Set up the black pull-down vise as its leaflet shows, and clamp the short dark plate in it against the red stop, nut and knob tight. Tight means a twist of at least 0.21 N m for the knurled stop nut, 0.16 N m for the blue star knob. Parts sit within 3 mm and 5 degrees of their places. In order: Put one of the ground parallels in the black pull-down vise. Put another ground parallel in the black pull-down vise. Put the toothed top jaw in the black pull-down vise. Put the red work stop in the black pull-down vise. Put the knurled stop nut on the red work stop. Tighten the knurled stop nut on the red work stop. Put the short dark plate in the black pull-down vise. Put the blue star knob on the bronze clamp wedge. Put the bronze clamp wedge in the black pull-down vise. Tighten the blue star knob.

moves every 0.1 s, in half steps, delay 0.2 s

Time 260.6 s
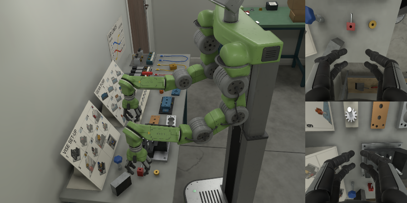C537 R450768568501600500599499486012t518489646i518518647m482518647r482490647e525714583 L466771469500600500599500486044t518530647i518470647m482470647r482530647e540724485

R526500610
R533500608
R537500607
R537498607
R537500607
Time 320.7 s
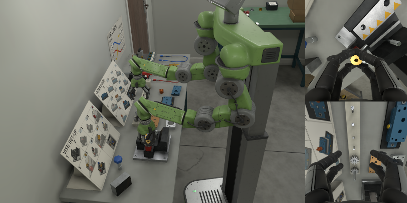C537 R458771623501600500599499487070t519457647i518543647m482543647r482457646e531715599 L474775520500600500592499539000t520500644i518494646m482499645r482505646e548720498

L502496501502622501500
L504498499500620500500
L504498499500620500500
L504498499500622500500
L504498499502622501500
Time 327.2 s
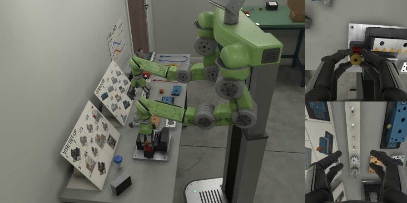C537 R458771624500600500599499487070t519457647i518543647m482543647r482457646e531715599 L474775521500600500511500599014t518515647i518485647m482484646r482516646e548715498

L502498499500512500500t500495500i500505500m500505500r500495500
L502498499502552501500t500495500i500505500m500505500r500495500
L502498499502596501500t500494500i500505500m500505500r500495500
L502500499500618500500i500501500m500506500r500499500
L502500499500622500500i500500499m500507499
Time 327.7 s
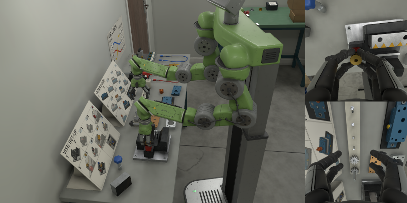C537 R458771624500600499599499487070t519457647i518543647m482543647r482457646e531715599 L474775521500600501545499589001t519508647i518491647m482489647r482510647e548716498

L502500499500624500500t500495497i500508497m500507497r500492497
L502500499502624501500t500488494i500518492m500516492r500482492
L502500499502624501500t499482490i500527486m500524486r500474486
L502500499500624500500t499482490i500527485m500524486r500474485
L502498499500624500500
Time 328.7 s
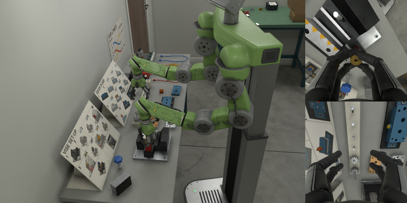C537 R458771624500600500599499487070t519457647i518543647m482543647r482457646e531715599 L474775520500600501555500417000t520499644i518494647m482495645r482506646e547723498

L502498499500624500500
L503498497500624500500i500529483
L503498497499626502500
L502498494499626502500i500531482m500521487r500474485
L501498496500624500500
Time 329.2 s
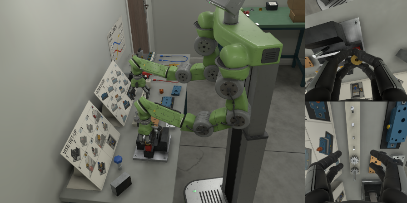C537 R458771624500600499599499487070t519457647i518543647m482543647r482457646e531715599 L474775521501600501450501413000t521497643i518489648m482497645r482507646e547727498

L501498496500620500500
L501498496500602500500
L499498496500582500500
L499498498500572500500
L499498498500570500500m500521488
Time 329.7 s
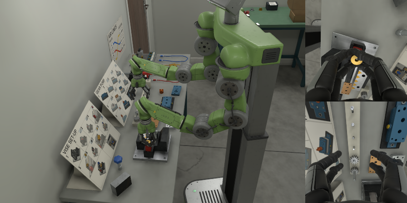C537 R458771624500600499599500487070t519457647i518543647m482543647r482457646e531715599 L475775521501600501400501495000t521496643i518488648m482497645r482507646e546731499

L499498498499568502500
L496498499501564502500i500533482
L496498499502542501500
L496498501500518500500
L496498501m500518489
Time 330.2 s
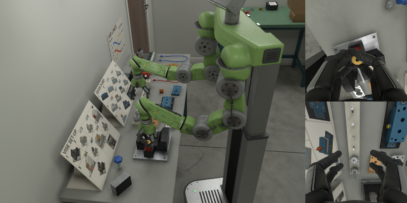C537 R458771623500600500599500487070t519457647i518543647m482543647r482457646e530715599 L475775520500600501414500551000t521493641i518487649m482499644r482505646e546733499

hold
L496498501500504500500
L496498501500522500500
L496498501500540500500
L496498501499552502500
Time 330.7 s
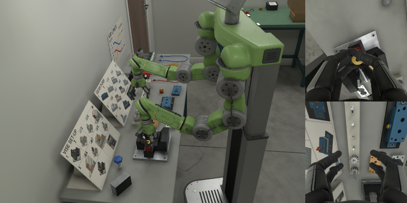C537 R458771623500600500599500487070t519457647i518543647m482543647r482457646e530715599 L475775520501600500419500559000t521493641i518487649m482500644r482507646e545734499

L495500503500552500500r500473485
L495500503500534500500
Lr500471484
hold
hold
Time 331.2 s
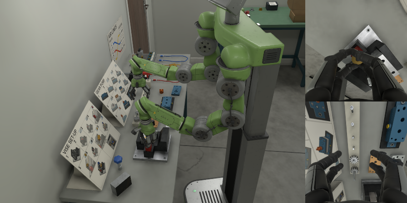C537 R458771623500600500599500487070t519457647i518543647m482543647r482457646e530715599 L475775520500600500442500581000t521492640i518486649m482501643r482510648e545735499

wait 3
Lt499498498i500532483m500513491r500473485
Lt499509503i500518492m500501498r500487493
Lt499523506i500501497m500485503r500503498
Lt498524506i500494498m500480504r500509499
Lt498529507m500478504r500509500
Lt498518503m500481503
Lt499506501m500492501r500503500
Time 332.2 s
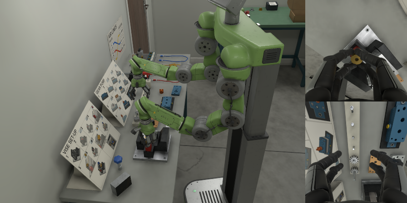C537 R458771624500600500599499487070t519457647i518543647m482543647r482457646e530715599 L474775521500600500442500582012t520513646i518485646m482488645r482515646e544735499

Lt499498500m500501500
L505492497t500495499
L504480499
L499464496500492500500
L493452488500480500500m500501500
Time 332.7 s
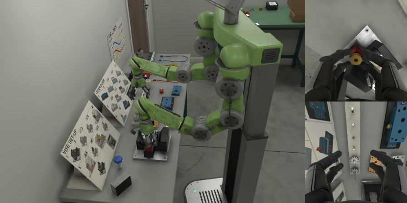C537 R458771623500600500599500487070t519457647i518543647m482543647r482457646e531715599 L474774520500600500442500582024t518520647i518481647m482479647r482520646e545734499

L485456475500456500500
L478472462500430500500
L472488452500414500500
L470496447500406500500
L468498447500404500500
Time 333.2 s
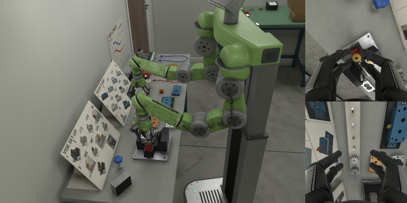C537 R458771624500600499599499487070t519457647i518543647m482543647r482457646e531715599 L470765515500600500416500554023t519520646i518480647m482480647r482520646e541727498

L470500447498404499500
L470498447498404499500
L469498449499404502500
L470498447499404502500
L470498447498404501500
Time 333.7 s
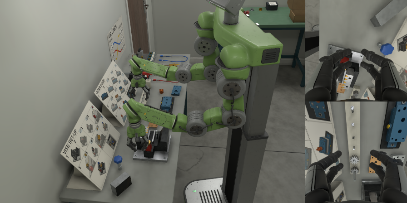C537 R458771624500600500599499487070t519457647i518543647m482543647r482457646e531715599 L462765501501600501404501472023t519520646i518480647m482480647r482520646e535721494

L470498447498404499500
Re498502501 L469500449500404500500e472468483
L467498449499404502500
L468498447498404501500
L470500447498404501500
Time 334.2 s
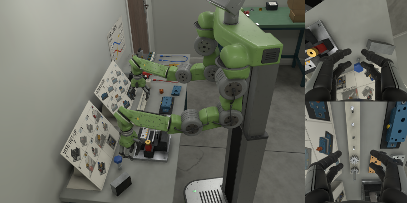C537 R458771623500600499599500487070t519457647i518543647m482543647r482457646e531716599 L454766489501600501452501412023t519520646i518480647m482480647r482520646e530716490

L470498447499404502500
L469502449499406502500
L471506450499406502500
L474520455498416501500
L481540465498436499500
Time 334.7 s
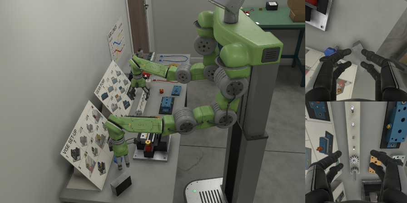C537 R458771623500600500599500487070t519457647i518543647m482543647r482457646e531716599 L445766475501600501535500406023t519520646i518480647m482480647r482520646e522709485

L490548478500460500500
L497542491499480502500
L501526498
L504510501
hold
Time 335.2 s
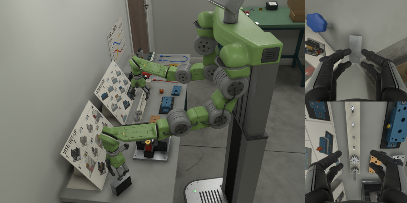C537 R458771623500600500599499487070t519457647i518543647m482543647r482457646e531716599 L441775467501600501576499435023t519520646i518480647m482480647r482520646e516708481

hold
hold
hold
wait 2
L502500501t500506500i500494500m500494500r500506500
L502504501t500511500i500489500m500489500r500511500
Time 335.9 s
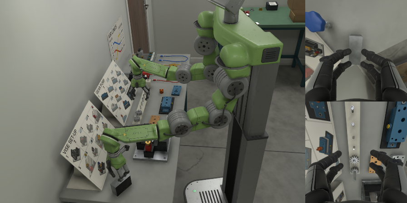C537 R458771623500600500599499487070t519457647i518543647m482543647r482457646e531716599 L441776467501600500576500435023t519520646i518480647m482480647r482520646e516709481

L502506501500502500500t500516500i500484500m500484500r500516500
L502506501r500512500
L501506502499502502500t500506500
L501508502
L504508501500502500500
